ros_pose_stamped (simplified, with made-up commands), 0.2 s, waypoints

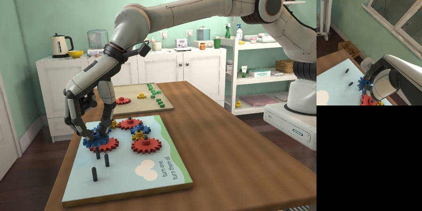R 869 198 99, -1 -1 -100, 98 22 -1, 13, tips 21 48 176, 34 83 178, 9 82 177, -15 61 80, -31 59 72. Base. Camera 797 786 348, -15 -94 -31, -98 18 -5
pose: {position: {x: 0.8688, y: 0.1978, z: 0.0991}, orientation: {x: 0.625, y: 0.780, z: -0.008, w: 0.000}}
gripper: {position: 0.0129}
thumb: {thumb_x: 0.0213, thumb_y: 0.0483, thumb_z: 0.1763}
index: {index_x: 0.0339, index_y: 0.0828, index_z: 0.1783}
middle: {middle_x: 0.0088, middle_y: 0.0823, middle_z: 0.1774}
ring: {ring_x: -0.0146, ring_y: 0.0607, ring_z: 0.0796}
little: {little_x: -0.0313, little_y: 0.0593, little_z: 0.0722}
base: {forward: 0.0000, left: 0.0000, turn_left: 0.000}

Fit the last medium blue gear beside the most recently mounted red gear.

pose: {position: {x: 0.8696, y: 0.2001, z: 0.0942}, orientation: {x: 0.626, y: 0.780, z: -0.003, w: 0.000}}
gripper: {position: 0.0000}
thumb: {thumb_x: 0.0232, thumb_y: 0.0588, thumb_z: 0.1733}
index: {index_x: 0.0328, index_y: 0.0764, index_z: 0.1763}
middle: {middle_x: 0.0084, middle_y: 0.0782, middle_z: 0.1755}
ring: {ring_x: -0.0149, ring_y: 0.0611, ring_z: 0.0793}
little: {little_x: -0.0303, little_y: 0.0586, little_z: 0.0724}
base: {forward: 0.0000, left: 0.0001, turn_left: 0.000}
